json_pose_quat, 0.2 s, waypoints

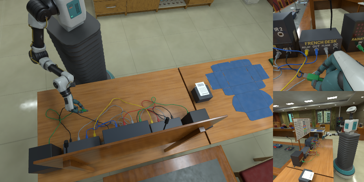R 469 -353 122, 51 37 -78, 59 -81 0, 2, tips 16 35 124, 16 59 126, 7 45 63, -10 43 56, -22 42 51. Base. Camera 944 -455 1231, -25 38 -89, 72 69 8
{"arm": {"position": [0.469, -0.353, 0.122], "rotation": [0.104, -0.896, -0.293, -0.316], "gripper": 0.002, "thumb": [0.016, 0.035, 0.124], "index": [0.016, 0.059, 0.126], "middle": [0.007, 0.045, 0.063], "ring": [-0.010, 0.043, 0.056], "little": [-0.022, 0.042, 0.051]}, "base": [0.000, 0.000, 0.000]}

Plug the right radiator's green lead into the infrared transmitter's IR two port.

{"arm": {"position": [0.484, -0.364, 0.141], "rotation": [0.051, -0.931, -0.145, -0.331], "gripper": 0.000, "thumb": [0.020, 0.068, 0.107], "index": [0.023, 0.025, 0.107], "little": [-0.021, 0.042, 0.051]}}
